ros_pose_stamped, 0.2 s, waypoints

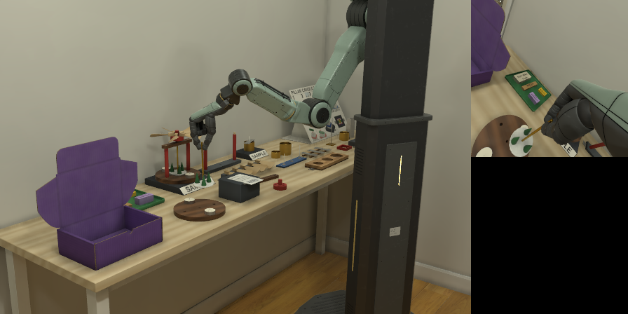R 85 640 237, 4 3 -100, 70 71 5, 0, tips 20 47 148, 22 67 150, 8 53 76, -13 51 68. Base. Camera -1748 1265 735, 89 -36 -27, -38 -93 0
pose: {position: {x: 0.0852, y: 0.6400, z: 0.2370}, orientation: {x: 0.381, y: 0.924, z: 0.019, w: 0.014}}
gripper: {position: 0.0000}
thumb: {thumb_x: 0.0195, thumb_y: 0.0467, thumb_z: 0.1481}
index: {index_x: 0.0220, index_y: 0.0666, index_z: 0.1498}
middle: {middle_x: 0.0081, middle_y: 0.0534, middle_z: 0.0758}
ring: {ring_x: -0.0133, ring_y: 0.0507, ring_z: 0.0678}
base: {forward: 0.0000, left: 0.0000, turn_left: 0.000}

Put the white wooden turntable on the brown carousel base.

pose: {position: {x: 0.0678, y: 0.6565, z: 0.2060}, orientation: {x: 0.385, y: 0.922, z: 0.024, w: 0.009}}
thumb: {thumb_x: 0.0202, thumb_y: 0.0544, thumb_z: 0.1461}
index: {index_x: 0.0237, index_y: 0.0586, index_z: 0.1472}
middle: {middle_x: 0.0080, middle_y: 0.0529, middle_z: 0.0765}
ring: {ring_x: -0.0133, ring_y: 0.0508, ring_z: 0.0677}
base: {forward: -0.0001, left: 0.0000, turn_left: 0.000}
